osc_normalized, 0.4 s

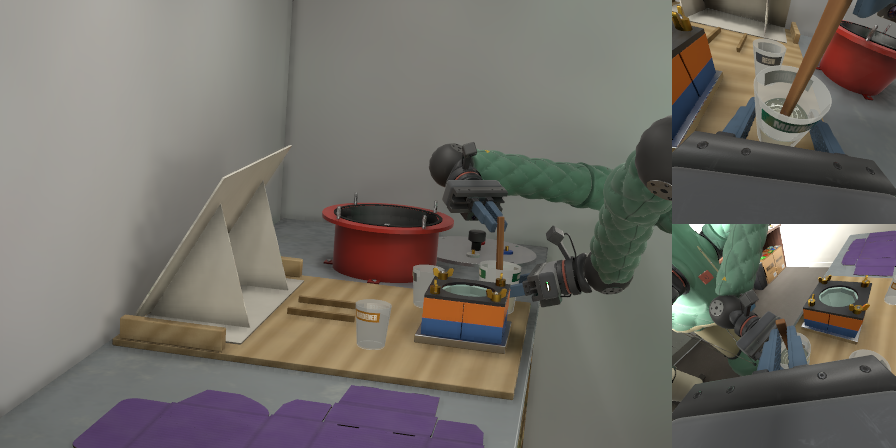R 601 -477 168, -18 91 -37, 98 19 1, 11. L 600 -449 51, 82 -47 -32, -50 -87 0, 68. Base. Camera 1300 1447 576, -20 -96 -21, -98 19 7

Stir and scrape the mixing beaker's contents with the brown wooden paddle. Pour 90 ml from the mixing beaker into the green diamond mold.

[-0.030, 0.063, -0.004, 0.000, 0.000, 0.000, 1.00, 0.000, 0.000, 0.000, 0.000, 0.000, 0.000, -0.16, 0.000, 0.000, 0.000]
